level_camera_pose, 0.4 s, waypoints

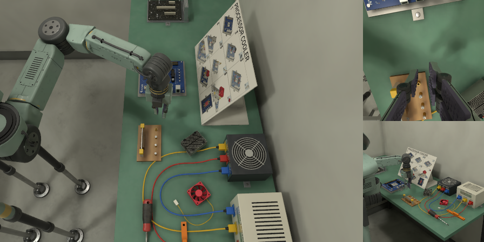R -50 865 520, 0 100 1, 99 0 -12, 18. Camera 1745, 3 87 48, 100 -3 0
R488716380500600501599500488018

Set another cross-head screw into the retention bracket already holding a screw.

R484722362500600500600500503018
